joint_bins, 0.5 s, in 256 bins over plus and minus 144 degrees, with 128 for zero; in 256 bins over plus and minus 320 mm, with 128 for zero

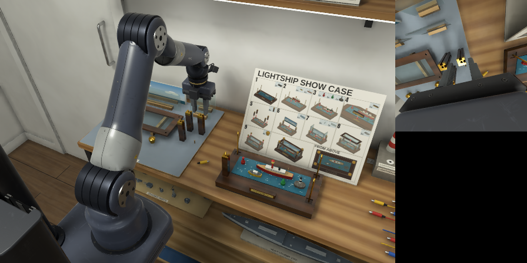R joints -4 48 72 0 60 3, 587 34 126, 0 0 -100, 1 -100 0, 36. Torso joints 575. Base. Camera -265 -458 877, 65 39 -66, 47 -88 -6

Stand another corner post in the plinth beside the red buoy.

128 131 129 128 124 128 82 128 128 128 128
